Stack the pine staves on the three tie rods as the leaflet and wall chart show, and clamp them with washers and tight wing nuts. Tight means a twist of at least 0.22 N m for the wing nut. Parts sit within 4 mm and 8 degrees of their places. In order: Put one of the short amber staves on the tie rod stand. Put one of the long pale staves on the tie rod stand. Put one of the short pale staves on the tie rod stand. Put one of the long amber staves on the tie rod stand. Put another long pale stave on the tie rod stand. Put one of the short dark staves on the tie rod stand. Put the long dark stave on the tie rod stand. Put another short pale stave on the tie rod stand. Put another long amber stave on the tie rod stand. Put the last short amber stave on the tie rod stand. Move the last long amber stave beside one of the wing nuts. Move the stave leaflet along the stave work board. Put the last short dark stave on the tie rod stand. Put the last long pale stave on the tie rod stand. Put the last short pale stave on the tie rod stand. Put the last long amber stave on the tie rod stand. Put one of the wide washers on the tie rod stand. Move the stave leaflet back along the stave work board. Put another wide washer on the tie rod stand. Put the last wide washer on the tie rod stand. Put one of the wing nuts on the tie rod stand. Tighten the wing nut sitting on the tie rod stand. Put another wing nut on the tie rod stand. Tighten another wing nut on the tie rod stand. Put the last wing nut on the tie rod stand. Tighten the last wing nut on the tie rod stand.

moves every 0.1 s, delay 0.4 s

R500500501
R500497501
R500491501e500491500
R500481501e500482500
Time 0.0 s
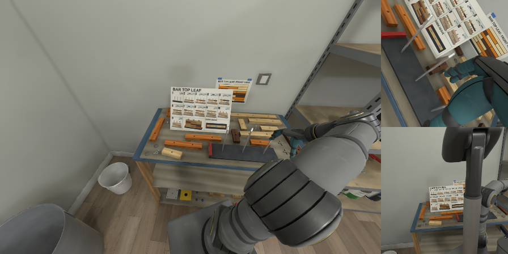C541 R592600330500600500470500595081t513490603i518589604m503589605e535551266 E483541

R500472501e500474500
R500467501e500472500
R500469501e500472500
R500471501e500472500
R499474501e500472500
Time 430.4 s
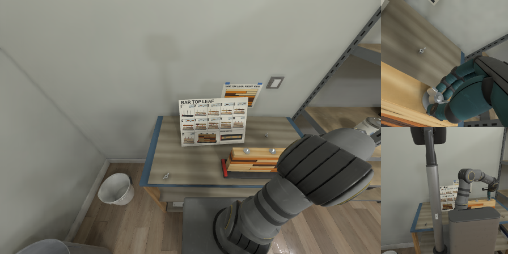C547 R627624328504600496535502594021t513522605i518556605m503555606e553551271 E500547

R499500501
R498498502501500501500
R496496503503500502500
R496495503503500503500
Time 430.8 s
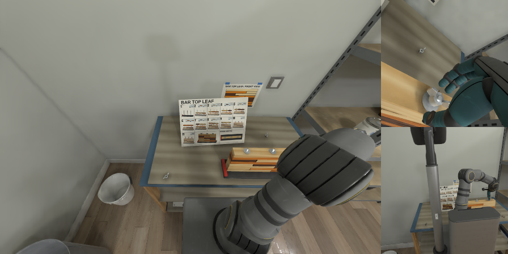C547 R627624328504600496535502594042t513512604i518566605m503566605e553551271 E500547

R496495503503500503500
R500497504502500502500
R502499506
R500500510
R496500514500499500500
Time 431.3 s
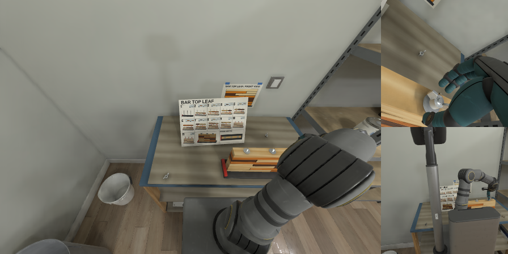C547 R626623329502600498535501594042t513512604i518566605m503567605e553550271 E500547

R494500517
R496500518500498500500
R501500518
R505500517500498500500
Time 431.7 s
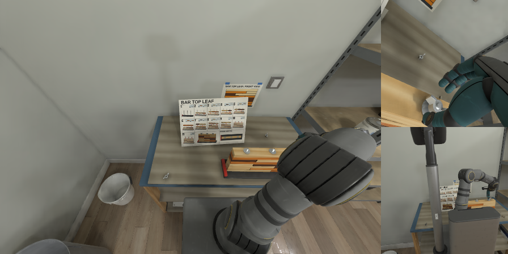C547 R626622331500600500535500594042t513512604i518566605m503567605e553551271 E500547

R510500514t500503500
R513501511500498500500
R516501505t500505500
R517500501t499506500
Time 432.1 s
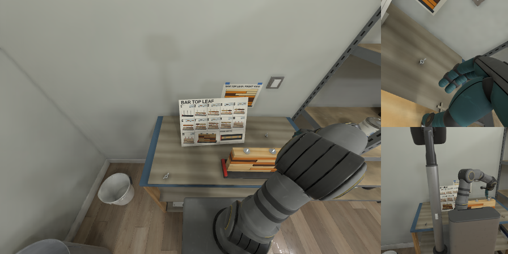C547 R625622337500600500533500594045t512509604i518566605m503567605e554552275 E500547

R517500495501499500500t499506500
R514500491501498500500
R510500486t497504500
R506500484500498500500t496501500
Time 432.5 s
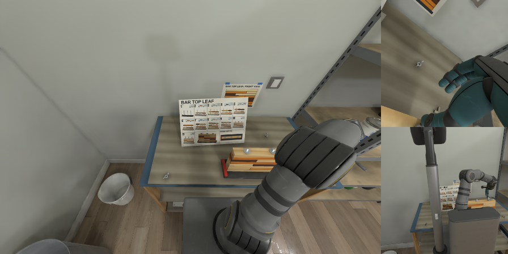C547 R629622340500600500531500595045t514509604i518566605m503567605e558554279 E500547

R500500482t495499500
R495501483500498500500t495497500
R490501485t496495500
R486501489500498500500t498493500
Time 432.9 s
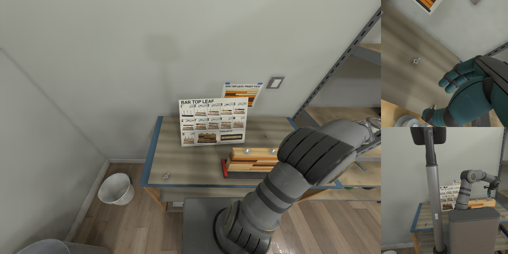C547 R633622337500600501530499595037t515517604i518566605m503567605e559554279 E500547

R483500495t499492501
R482500500499498500500t501492501
R483500506t502493501
R485500511t504495500
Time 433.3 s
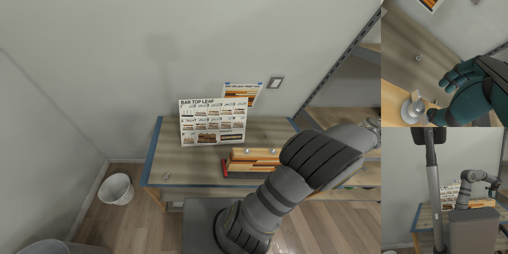C547 R632622332500600501528499596036t511519604i518566605m503567605e558553277 E500547

R489500515500499500500t505497500
R493500517t506499500
R500500518500498500500t506502500
R505500517t506504500
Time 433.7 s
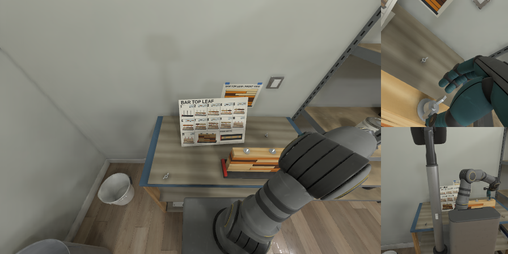C547 R626623332500600500526500597044t508510605i518566605m503567605e555551273 E500547

R510500515500498500500t504506500
R513500511t503507500
R516500506t501508500
R517500501500499500500t499508500
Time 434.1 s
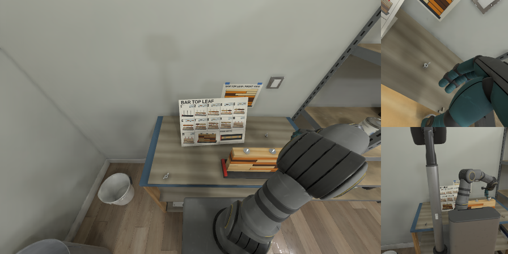C547 R624623336500600500525500597048t512506605i518566605m503567605e555552274 E500547

R516500495500498500500t498507499
R515500490t496506499
R510501487
R506500484500499500500t494502500
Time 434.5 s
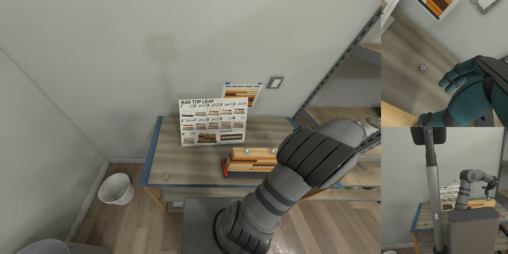C547 R628623340500600500523500597045t517509605i518566605m503567605e559554280 E500547

R500501483500498500500t494499500
R496500483t494496501
R490501485500498500500t495494501
R486501489t496492501
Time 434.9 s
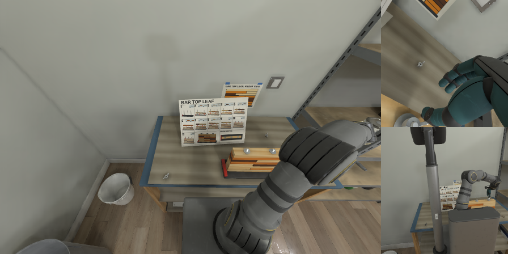C547 R632623338500600500522500598038t517517604i518566605m503567605e561555280 E500547

R483501494500498500500t499491500
R484500500t501491500
R488500502t503492500
Rt504495501
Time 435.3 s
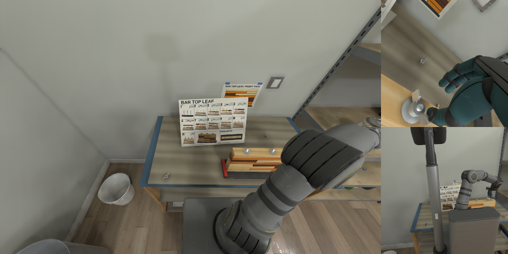C547 R631623333500600500520500598035t511519604i518566605m503567605e560554277 E500547

Rt506497501
Rt506499501
Rt506501500
Rt505502500
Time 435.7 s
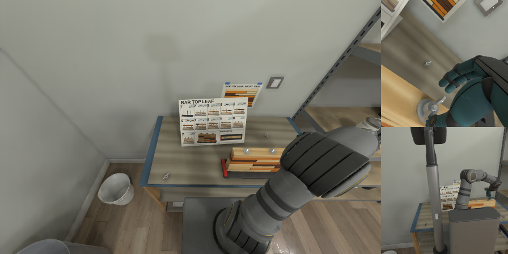C547 R626623332500600500518500598045t508510604i518566605m503567605e556552274 E500547

Rt505503500
Rt504504500
Rt503504500
Rt503504500
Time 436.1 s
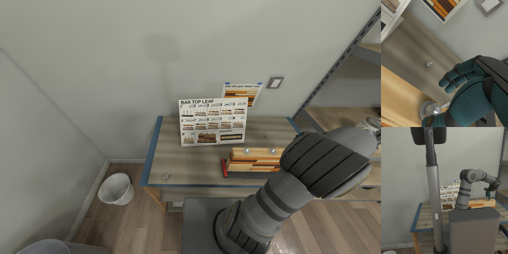C547 R626623332500600500518500598047t511507605i518566605m503567605e556552274 E500547

R498500502t502504500
R495500506500499500500t502505500
R492500510
R492500514
